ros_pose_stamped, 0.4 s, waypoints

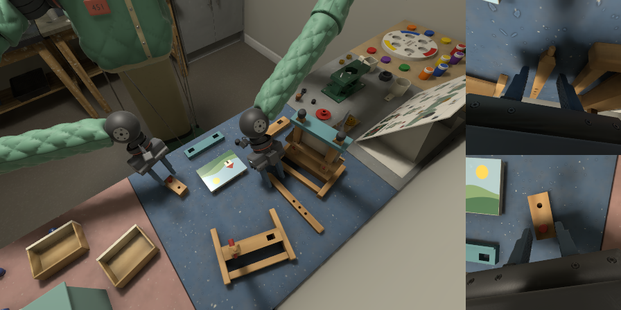R 628 -28 57, 36 22 -91, 53 -85 0, 38. L 764 301 26, 55 14 -82, -24 97 0, 46. Camera 1037 70 691, -52 17 -83, 38 92 -4
right_pose: {position: {x: 0.6280, y: -0.0280, z: 0.0566}, orientation: {x: -0.940, y: -0.266, z: -0.206, w: 0.059}}
right_gripper: {position: 0.0382}
left_pose: {position: {x: 0.7643, y: 0.3006, z: 0.0262}, orientation: {x: -0.114, y: 0.948, z: 0.038, w: 0.295}}
left_gripper: {position: 0.0465}

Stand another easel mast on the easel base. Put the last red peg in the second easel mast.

right_pose: {position: {x: 0.6295, y: -0.0268, z: 0.0469}, orientation: {x: -0.940, y: -0.266, z: -0.207, w: 0.059}}
left_pose: {position: {x: 0.7672, y: 0.3017, z: 0.0172}, orientation: {x: -0.114, y: 0.948, z: 0.036, w: 0.296}}
